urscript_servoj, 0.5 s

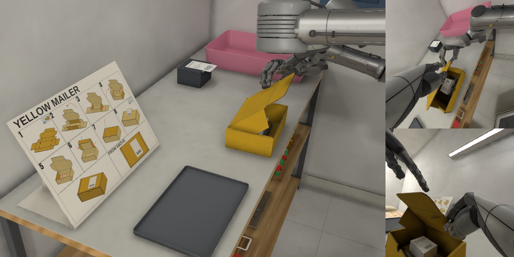R joints 1 29 6 99 108 -53 -44, 569 -263 921, 25 79 -56, 70 25 67, 0, tips 18 44 133, 24 60 134, 6 59 134, -11 56 129. L joints 83 20 -90 123 50 -78 90, 426 -144 1013, -17 13 -98, -80 57 21, 40, tips 30 -105 101, 29 -155 104, 5 -166 110, -19 -157 105. Torso joints 823. Base. Camera 355 1014 1512, 31 -80 -52, -93 -37 2
servoj([0.0167, 0.5110, 0.0964, 1.7300, 1.8768, -0.9243, -0.7655]) # right
rq_move(255) # right
set_thumb([0.018, 0.044, 0.133]) # right
set_index([0.024, 0.060, 0.134]) # right
set_middle([0.006, 0.059, 0.134]) # right
set_ring([-0.011, 0.056, 0.129]) # right
servoj([1.4443, 0.3434, -1.5650, 2.1486, 0.8697, -1.3696, 1.5760]) # left
rq_move(157) # left
set_thumb([0.030, -0.105, 0.101]) # left
set_index([0.029, -0.155, 0.104]) # left
set_middle([0.005, -0.166, 0.110]) # left
set_ring([-0.019, -0.157, 0.105]) # left
set_torso([0.823])
set_base([0.000, 0.000, 0.0000])

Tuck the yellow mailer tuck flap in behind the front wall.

servoj([0.0209, 0.5132, 0.0935, 1.7232, 1.8754, -0.9282, -0.7645]) # right
set_thumb([0.014, 0.065, 0.124]) # right
set_index([0.023, 0.046, 0.128]) # right
set_middle([0.006, 0.053, 0.131]) # right
servoj([1.4434, 0.3151, -1.5620, 2.1176, 0.8607, -1.3685, 1.5776]) # left
set_thumb([0.031, -0.104, 0.101]) # left
set_middle([0.005, -0.165, 0.111]) # left
